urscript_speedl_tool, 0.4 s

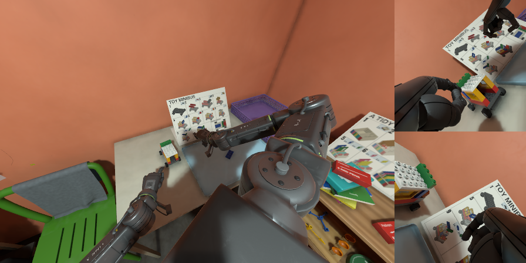R 15 544 489, -9 93 36, -71 -31 63, 21, tips 13 16 90, 14 62 91, 5 37 62, -8 34 55, -18 33 49. L -165 557 271, -3 88 47, 5 47 -88, 0, tips 28 -66 79, 24 -92 102, 4 -34 54, -8 -32 49, -18 -31 46. Base. Head -50 44. Camera 1426, 0 69 72, 100 0 0

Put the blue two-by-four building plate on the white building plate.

speedl(in_tool([-0.138, -0.176, 0.048, 0.36, 0.20, -0.20]), a=5) # right
rq_move(187) # right
set_thumb([0.000, 0.000, -0.001]) # right
set_index([0.000, -0.001, -0.001]) # right
set_middle([0.000, 0.000, 0.003]) # right
set_ring([0.000, 0.003, 0.001]) # right
set_little([-0.001, -0.001, 0.000]) # right
speedl(in_tool([0.000, 0.000, 0.000, 0.00, 0.00, 0.00]), a=5) # left
rq_move(255) # left
set_thumb([0.000, 0.000, 0.000]) # left
set_index([0.000, 0.000, 0.000]) # left
set_middle([0.000, 0.000, 0.000]) # left
set_ring([0.000, 0.000, 0.000]) # left
set_little([0.000, 0.000, 0.000]) # left
set_base([0.000, 0.000, 0.000])
set_head([0.00, 0.00])
